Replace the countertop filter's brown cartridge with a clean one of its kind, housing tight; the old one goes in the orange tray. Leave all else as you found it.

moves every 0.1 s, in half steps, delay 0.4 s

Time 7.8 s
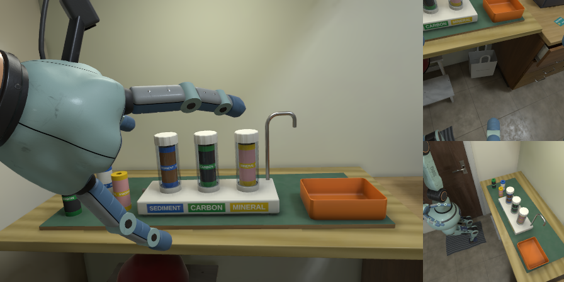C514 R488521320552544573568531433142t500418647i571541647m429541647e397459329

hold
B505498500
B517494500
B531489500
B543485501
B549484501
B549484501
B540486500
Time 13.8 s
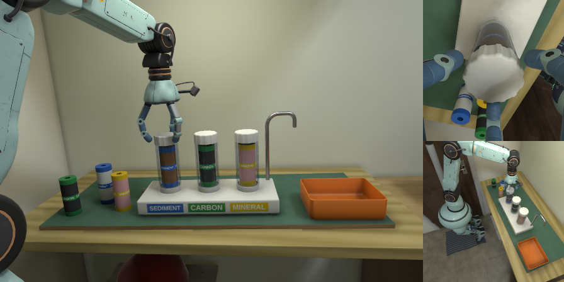C514 R467543448500600500468500405068t500458647i537521647m462522647e424464374

Rt500506500i496497500m505497500
Rt500502500i499500500m501499500
Rt500514495i484491494m517490494
Rt500527489i469482485m532481484
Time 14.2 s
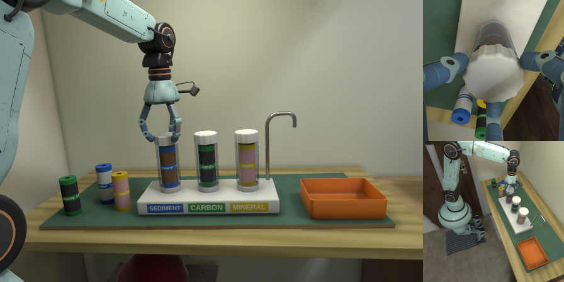C514 R467543448500600500468500405057t500464647i532519647m468519647e424464374

Rt500536482i459476474m542476473
R499500498i460476475
Rt500534483m540477474
R499500498498496501500m540477475
R499498498498482501500
R499498498501466502500
R497496499501444502500
R497494499500424500500i463474476m542480475
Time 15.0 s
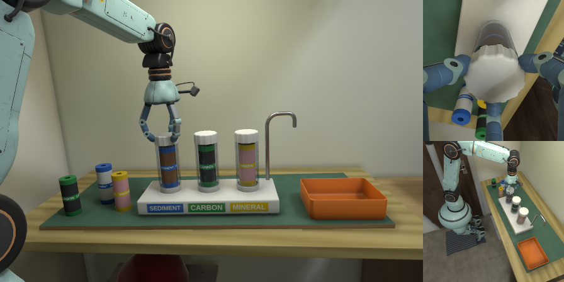C514 R467543448500600500471500404053t500467646i530519646m469517646e424464374

R497494499500410500500
R497494497502398499500
R499494498502396499500
R499494498500396500500
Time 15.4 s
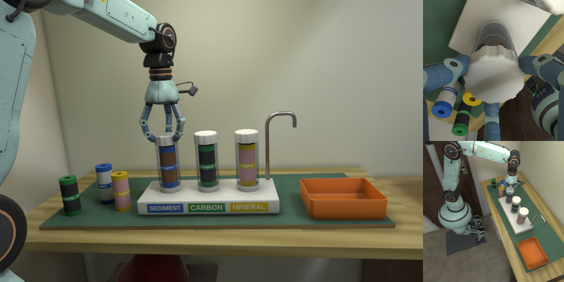C514 R467543448500600500515500401052t500467646i529519646m469517646e424464374

R499494498500394500500
R499494498500394500500
R499494498500394500500
R499494498500394500500
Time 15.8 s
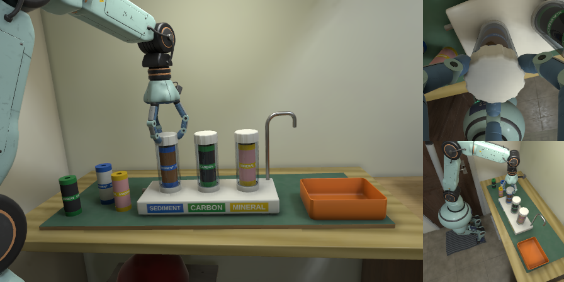C514 R467543448500600500580500439053t500467646i530518646m469518646e424464374

R499494498501394502500
R499494498501396502500
R499494498500396500500
R499494498500398500500
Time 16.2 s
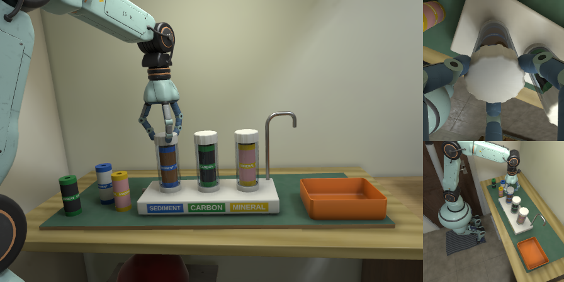C514 R467543448500600500599500514053t500467646i530518646m469518646e424464374

R500494500500396500500
R500494500500394500500
R500494500500396500500
R500494500500396500500
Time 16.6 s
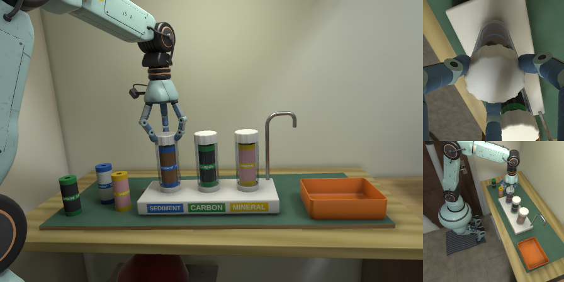C514 R467543447500600500569500573053t500467646i530518646m469518646e424464373

R500494500500394500500
R500494500500394500500
R500494500500396500500
R500494500500396500500
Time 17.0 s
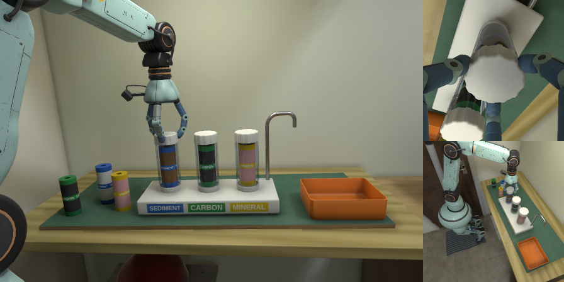C514 R467543447500600500488500599053t500467646i530518646m469518646e424464374

R497494499500396500500t500533484i462474475m542479474
R497494499500396500500
R497494499500394500500
R497494499502394499500
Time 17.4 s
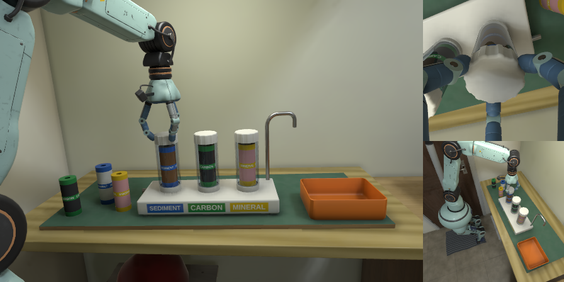C514 R467543447500600500427500569053t500467646i530518646m469518646e424464374

R497494499502396499500
R499494498500398500500
R499494498500396500500
R497494499500402500500
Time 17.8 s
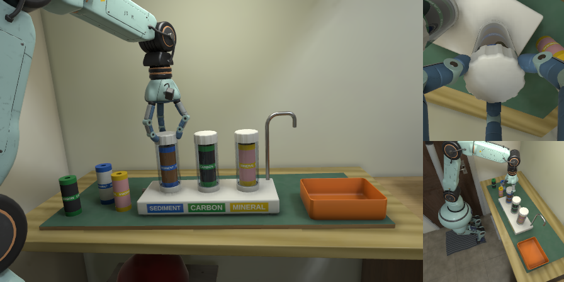C514 R467543448500600500401500488052t500467646i531518646m470518646e424464374

R499494498500438500500
R499494498500478500500
hold
hold
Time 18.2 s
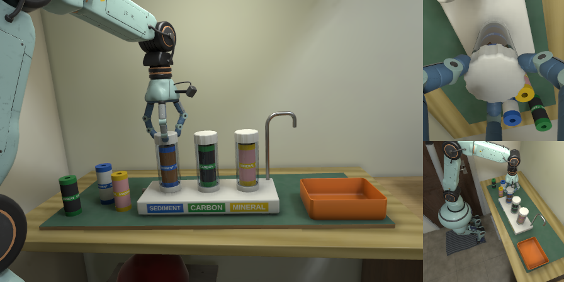C514 R467542448500600500429500430052t500467646i531518646m470518646e424464374

R499498498t500526489i469480483m532482483
R499500498t500509498i488493497m512493497
Rt500499500i501500500m499500500
R499500498500508500500t500497500i502502500m497502500
R499500498500544500500t500496500i504502500m496503500
R499502498500584500500t500493500i505504500m495503500
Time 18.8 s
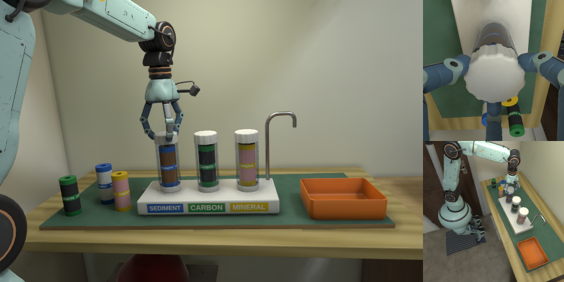C514 R467542448500600500436500423053t500466646i531518646m470518646e424464374

R502502499500602500500t500493500i504503500
R500500500500604500500t500496500i502501500
R500500500500608500500t500499500m499500500
R500500500500606500500t500501500
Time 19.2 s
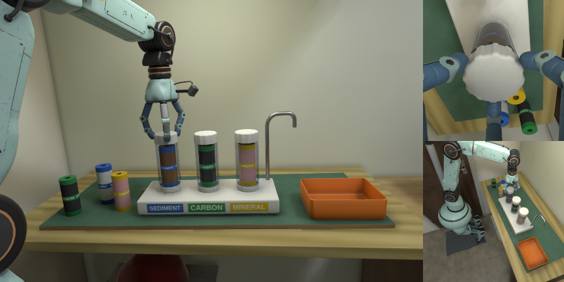C514 R467543448500600500415500448063t500461647i535520646m466521647e424464374

R500500500500608500500
R501500502501608502500
R501500502501606502500
R500500500500606500500
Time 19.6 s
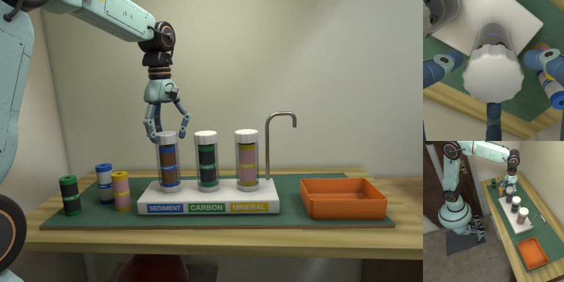C514 R467543447500600500403500523069t500457647i537521646m464521647e424464374

R500500500498606501500
R500500500498606501500
R500500500500606500500
R500500500500606500500
